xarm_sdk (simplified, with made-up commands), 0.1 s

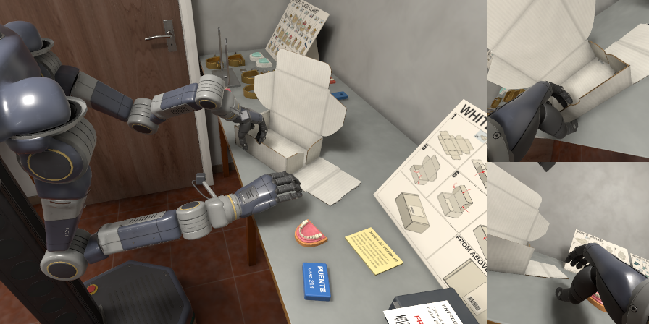R 497 -323 51, 82 1 -57, 55 -30 78, 57, tips 15 11 124, 21 83 125, 4 83 125, -12 84 122, -28 86 110. L 551 -105 53, 4 1 -100, -99 -12 -4, 36, tips 15 -21 124, 24 -73 125, 6 -72 125, -10 -40 66, -22 -39 60. Base. Camera 123 -757 598, 40 67 -62, 84 -54 -3
right.set_servo_cartesian([496.9, -323.4, 50.6, 126.3, -14.8, 80.3])
right.set_gripper_position(507)
right.move_thumb(15.2, 10.8, 124.1)
right.move_index(21.1, 83.1, 125.1)
right.move_middle(3.7, 83.1, 125.3)
right.move_ring(-12.5, 83.6, 121.7)
right.move_little(-27.7, 86.0, 109.6)
left.set_servo_cartesian([551.0, -105.4, 53.2, -177.5, 0.2, -83.0])
left.set_gripper_position(317)
left.move_thumb(14.8, -21.5, 124.2)
left.move_index(24.0, -72.5, 125.1)
left.move_middle(6.5, -72.0, 125.1)
left.move_ring(-9.6, -40.3, 65.8)
left.move_little(-21.5, -39.1, 59.6)
base.move(0.0, 0.0, 0.0)

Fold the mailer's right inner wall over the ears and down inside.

right.set_servo_cartesian([497.0, -323.7, 50.7, 126.3, -14.8, 80.3])
right.move_thumb(15.3, 10.5, 124.1)
right.move_index(21.0, 82.9, 125.2)
right.move_middle(3.8, 83.3, 125.3)
right.move_ring(-12.4, 83.4, 121.7)
right.move_little(-27.5, 85.4, 109.6)
left.set_servo_cartesian([550.8, -105.4, 53.2, -177.5, 0.3, -83.0])
left.set_gripper_position(272)
left.move_thumb(14.8, -25.5, 124.2)
left.move_index(24.0, -69.5, 125.1)
left.move_middle(6.5, -68.0, 125.1)
left.move_ring(-9.6, -40.4, 65.9)
left.move_little(-21.1, -39.1, 58.9)
base.move(0.0, -0.1, 0.0)
